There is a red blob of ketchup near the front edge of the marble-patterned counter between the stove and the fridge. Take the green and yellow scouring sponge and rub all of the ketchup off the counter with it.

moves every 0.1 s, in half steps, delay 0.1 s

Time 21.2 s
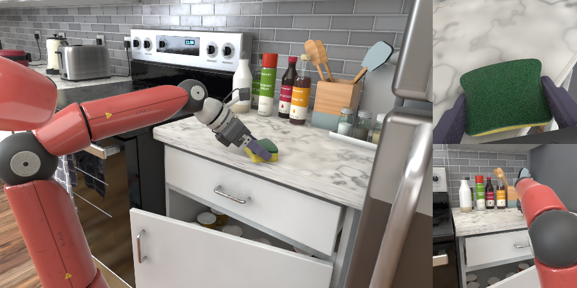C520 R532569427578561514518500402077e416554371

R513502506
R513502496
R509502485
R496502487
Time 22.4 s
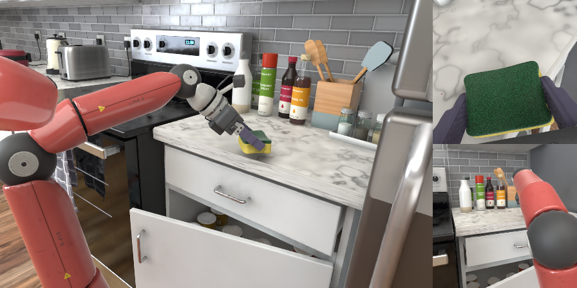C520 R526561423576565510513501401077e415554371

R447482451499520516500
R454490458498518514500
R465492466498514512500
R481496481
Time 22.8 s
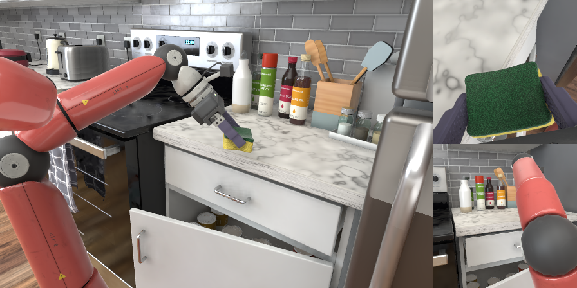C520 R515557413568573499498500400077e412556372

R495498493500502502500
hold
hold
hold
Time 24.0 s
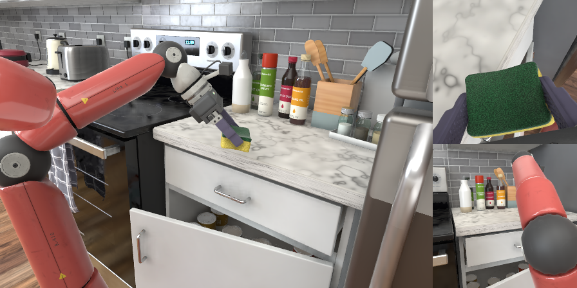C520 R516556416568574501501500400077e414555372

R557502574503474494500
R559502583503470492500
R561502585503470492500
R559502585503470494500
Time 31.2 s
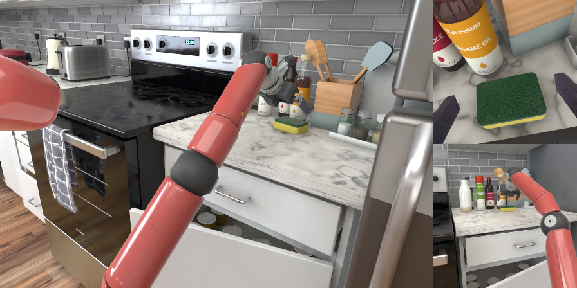C520 R561554481559561552566500425110e489568389

R509540508
R513550510
R512548512
R511540510
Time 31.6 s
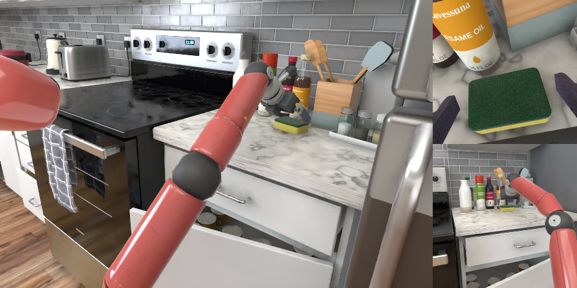C520 R564564483559561552566500425110e491568385

R507530507e503500496
R504516503
hold
hold
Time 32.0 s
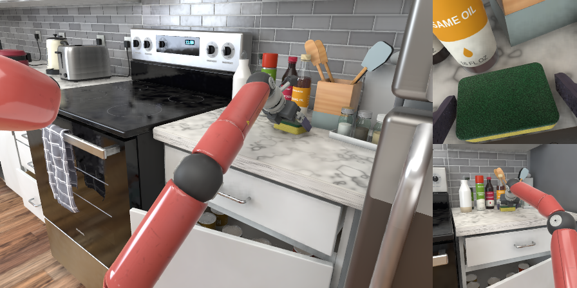C520 R565568484559561552566500425110e492568384

hold
R498498500500500500466
hold
hold
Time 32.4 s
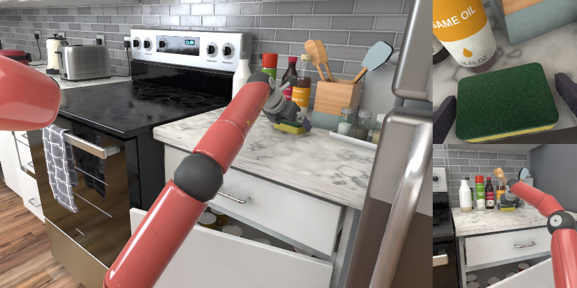C520 R565568484559561552566500425096e492568384

hold
hold
hold
hold
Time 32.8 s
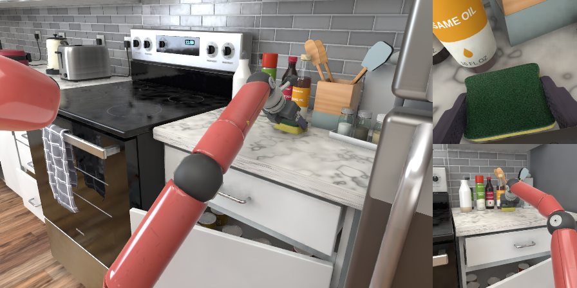C520 R565568484559561552566500425078e492568384

hold
hold
hold
hold
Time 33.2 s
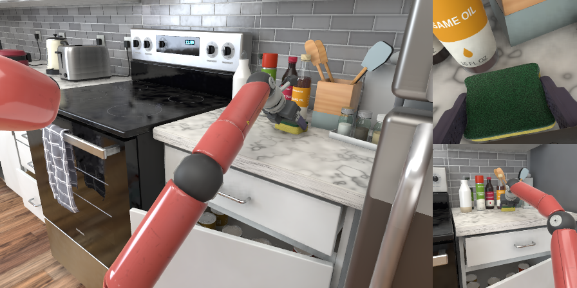C520 R565568484559561552566500425078e492568384

hold
R489482490
R477464478
R462456461500504500500
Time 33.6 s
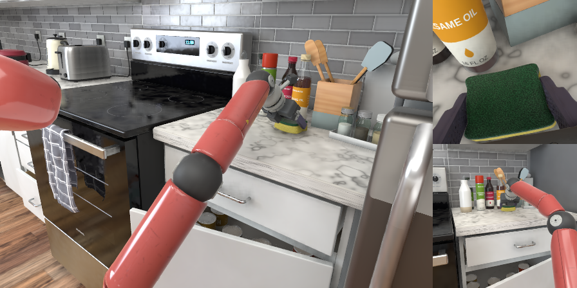C520 R563565482559561552566500425078e490566383

R448460445500508500500
R438474435500510500500
R434490432500510500500e415452436
R434498432500508500500e396454442
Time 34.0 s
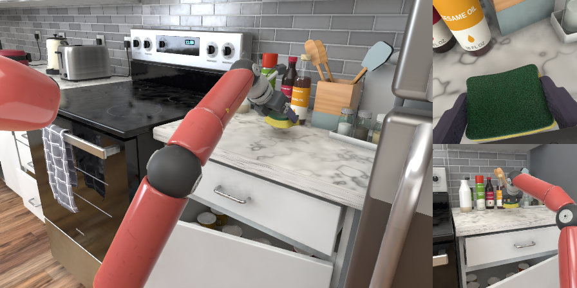C520 R552559471562561549561500421077e481560373

R436502435498508500500e372460463
R443510442498508502500e348470501
R453518454498508502500e342486537
R461520463e372500540
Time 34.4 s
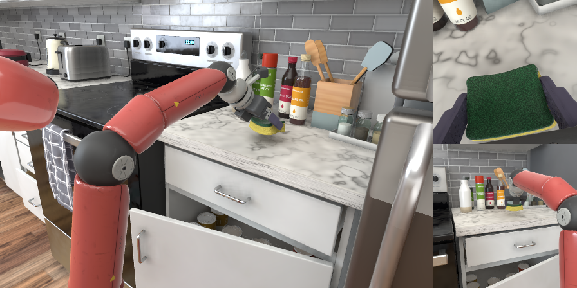C520 R539561456566562544556499417077e444550369

R469516469500502500500
R483508479502502500500
hold
hold
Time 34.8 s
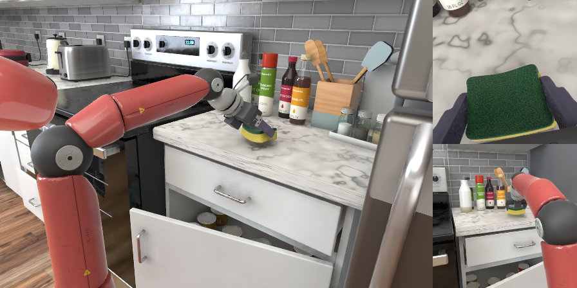C520 R534564452566561543555500416077e432551372

hold
hold
hold
hold
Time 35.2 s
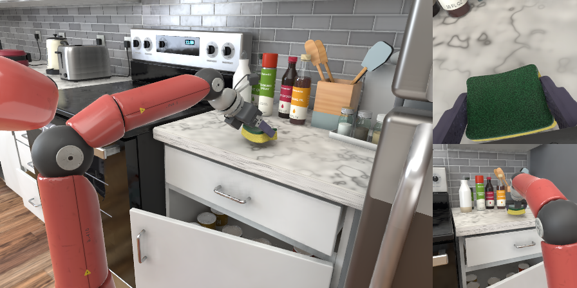C520 R534564452566561543555500416077e432551372

hold
R500500500
hold
hold
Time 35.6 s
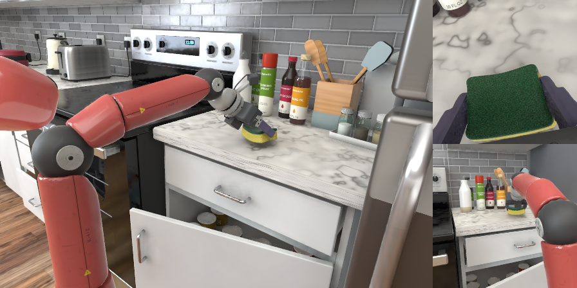C520 R534564452566561543555500416077e432551372

R500506498500506500500
R502514498500512500500
R500516500500516500500
R500516498500516500500
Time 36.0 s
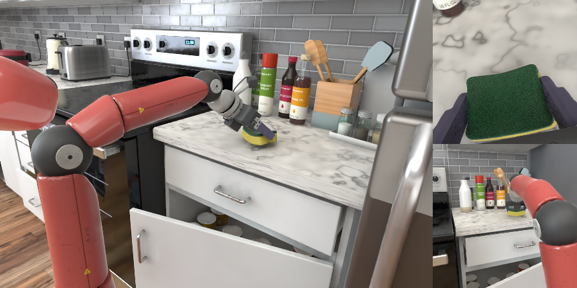C520 R535566452569561538548500412077e431552374

R500516498500512500500
R500516500500508500500
R502510502
R504506503
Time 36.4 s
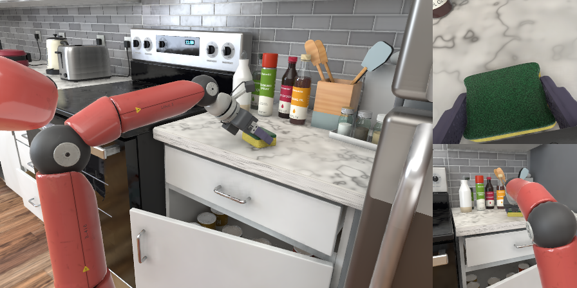C520 R535569452572561533542500409078e429552377

R504504499
R503504492
R497504491
R493504495500500502500
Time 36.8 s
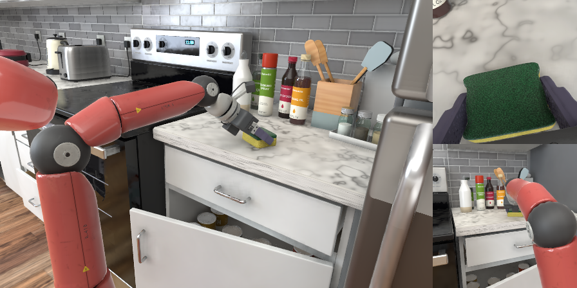C520 R535569452572561534542500409078e428552376

R491504503
R494504509
R504502511
R511502506
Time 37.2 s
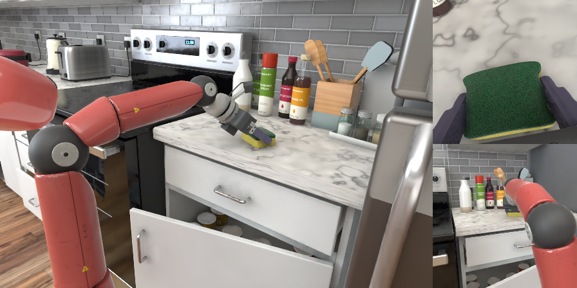C520 R534569453572561533542500409078e429552377

R513504494
R509504485
R496502485
R485502493
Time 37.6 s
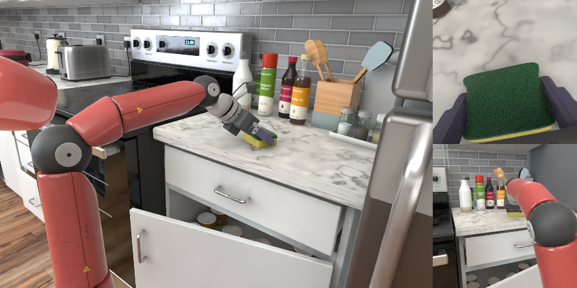C520 R535569451572561534542500409078e429552376

R485502506
R489502516
hold
R497502508
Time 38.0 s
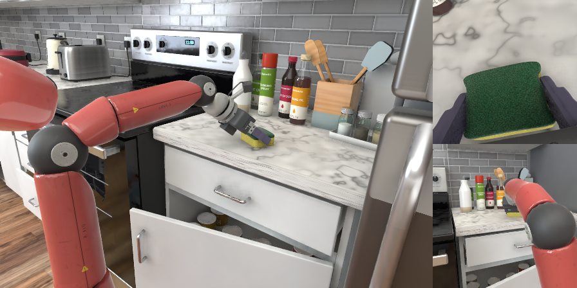C520 R533569453572561533542500409078e428552377

hold
hold
R510482512
R519462521
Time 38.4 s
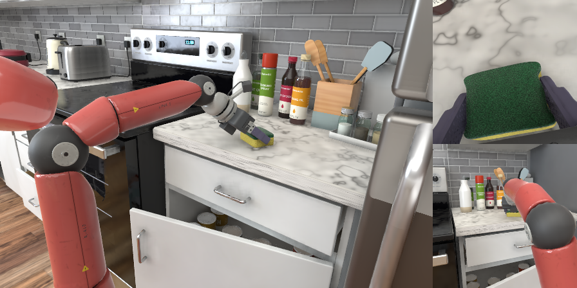C520 R533568453572561533542500409078e428552377

R527462523500496500500
R527472523500492500500e545498509
R527478523500492500500e528504527
R524482526500492500500e518508539
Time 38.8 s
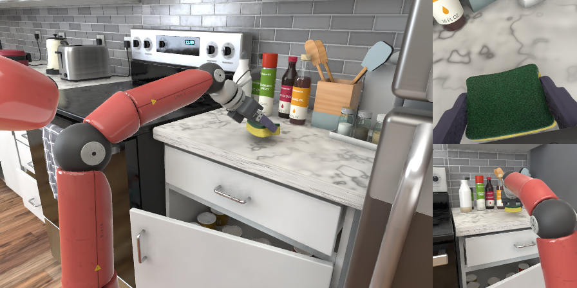C520 R539561459570562536546499411078e440552380

R526484527502492500500
R528490527502490500500
R532496529500490500500
R533498532500490500500e540510527
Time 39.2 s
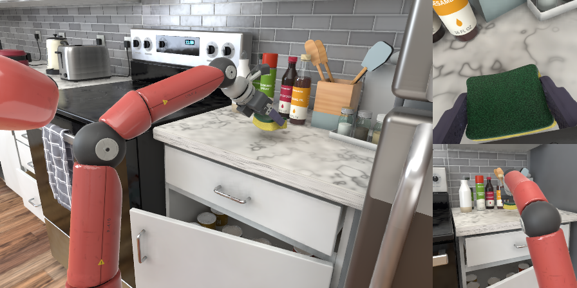C520 R544559465568562540551500414077e443554387

R533498532500490500500e555508509
R534496528500490498500e559506501
R534500530500488498500e561510500
R533502532502488500500e565512500
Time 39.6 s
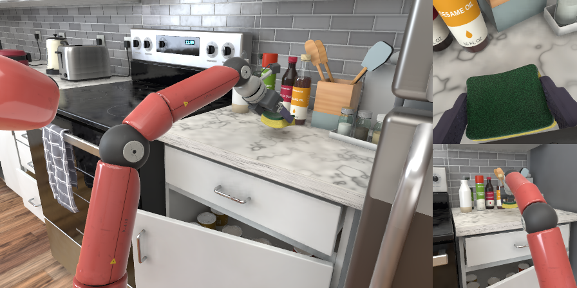C520 R552559472565562545558499418077e453556391

R533502532502490500500e566516505
R531508531502490500500e564518506
R533522532502490500500e558520505
R533534532502492500500e549520508
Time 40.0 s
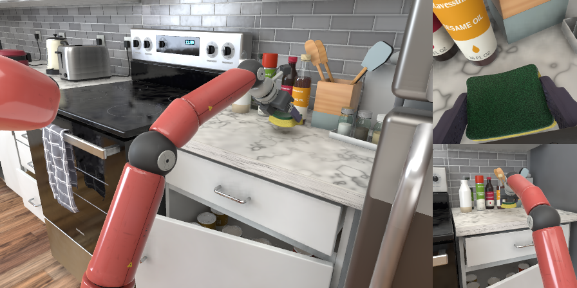C520 R561562480560562550564500423077e471560393

R524536526e529512507
R512530516500498500500e512506504
R503516505
hold
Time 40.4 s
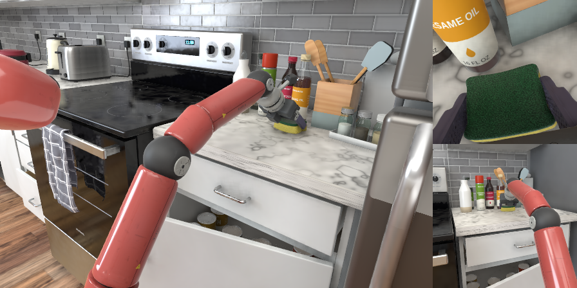C520 R564568484559562552566500425078e475562394

R500502500
hold
R498502500500500500532
hold
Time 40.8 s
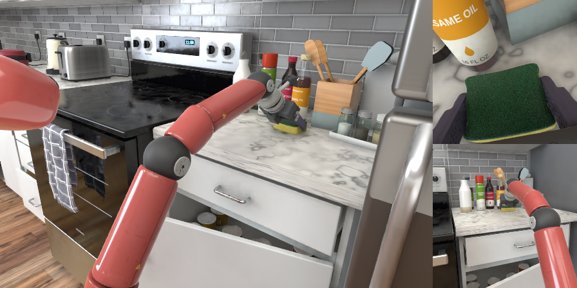C520 R564568484559562552566500425087e475562393

hold
hold
hold
hold
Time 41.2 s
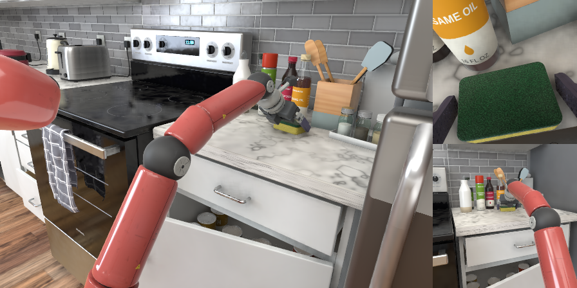C520 R564568484559562552566500425110e474562393

R498492498
R491472492
R482450485
R468434471500504502500
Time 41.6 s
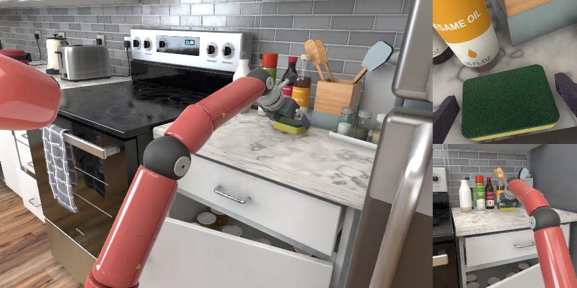C520 R563563483559562552566500425110e474562393

R456434458497512504500
R440452446495522507500
R429476436494530509500
R424488429494532511500
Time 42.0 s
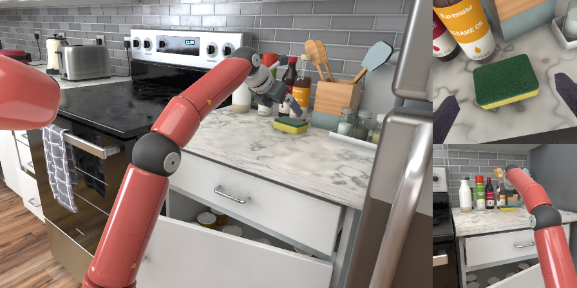C520 R553553474562565543556501417110e469560392

R426492429494532511500
R435496437494530511500
R440496446494526509500
R451496455495520507500
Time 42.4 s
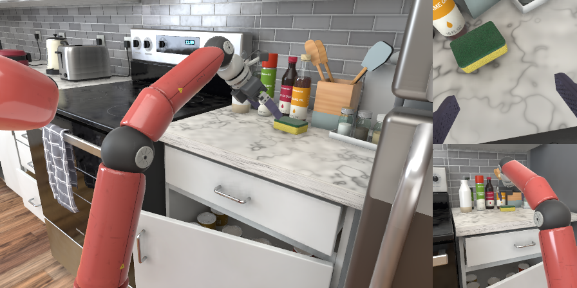C520 R537552460565572526536501407110e457554383

R461496463495516505500
R481500481
R495500495500502502500
R500500500
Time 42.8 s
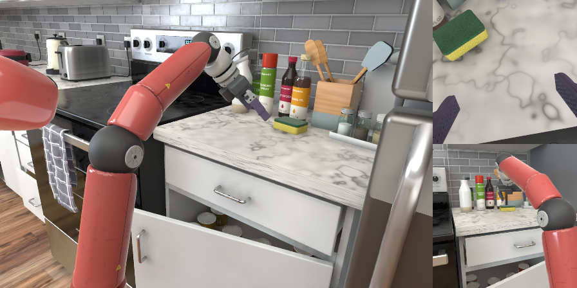C520 R531551453565574518527500404110e453553380

hold
hold
hold
hold
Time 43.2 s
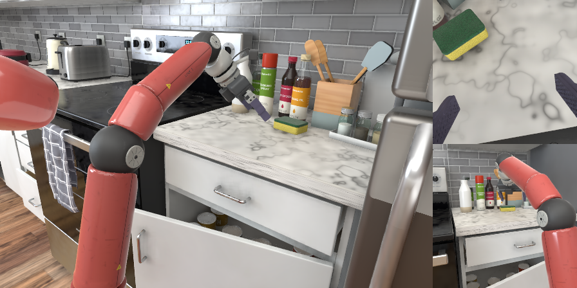C520 R531551454564574518527500404110e453553380

hold
hold
hold
hold
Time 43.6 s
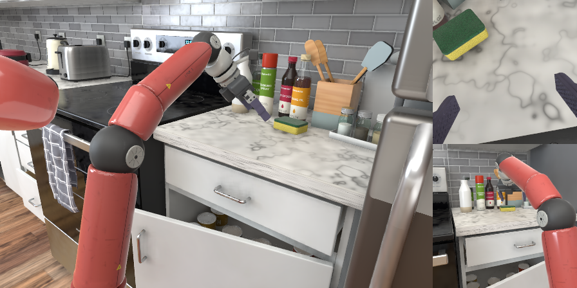C520 R531551454564574518527500404110e453553380

hold
hold
hold
hold
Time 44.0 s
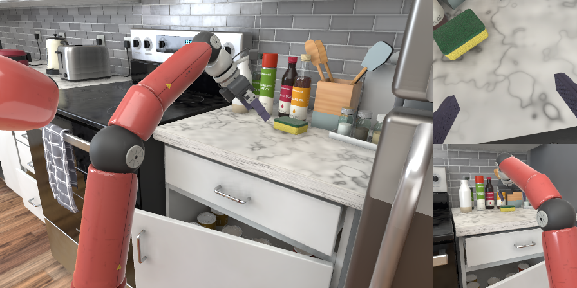C520 R531551454564574518527500404110e453553380

hold
hold
hold
hold
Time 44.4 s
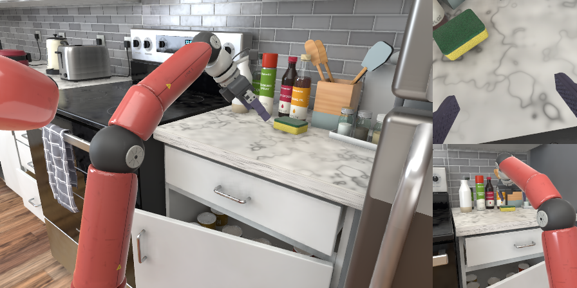C520 R531551454564574518527500404110e453553380

done
